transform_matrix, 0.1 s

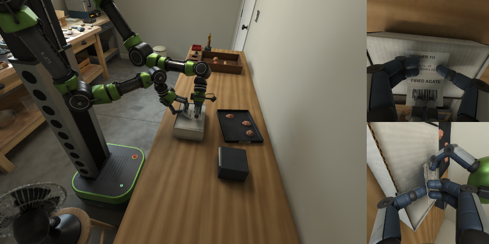R 575 12 913, 84 -3 -54, 54 0 84, 0, tips 0 -9 129, 12 7 130, -12 8 130. L 634 13 890, 0 0 -100, 1 -100 0, 29, tips 0 24 129, 12 -23 131, -12 -23 130. Base. Camera 651 -719 1476, -9 75 -66, 99 16 5
right matrix: 0.025 0.544 0.839 0.575 1.000 0.000 -0.030 0.012 -0.017 0.839 -0.544 0.913; gripper: 0.000; thumb: 0.000 -0.009 0.129; index: 0.012 0.007 0.130; middle: -0.012 0.008 0.130
left matrix: 1.000 0.005 0.003 0.634 0.005 -1.000 -0.003 0.013 0.003 0.003 -1.000 0.890; gripper: 0.029; thumb: 0.000 0.024 0.129; index: 0.012 -0.023 0.131; middle: -0.012 -0.023 0.130
base: 0.000 0.000 0.000

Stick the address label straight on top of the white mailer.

right matrix: 0.025 0.544 0.839 0.573 1.000 0.001 -0.031 0.013 -0.017 0.839 -0.544 0.914; gripper: 0.007; thumb: 0.000 -0.013 0.128; index: 0.012 0.012 0.130; middle: -0.012 0.013 0.130
left matrix: 1.000 0.007 0.000 0.633 0.007 -1.000 0.001 0.014 0.000 -0.001 -1.000 0.887; gripper: 0.030; thumb: 0.000 0.024 0.130; middle: -0.012 -0.023 0.131
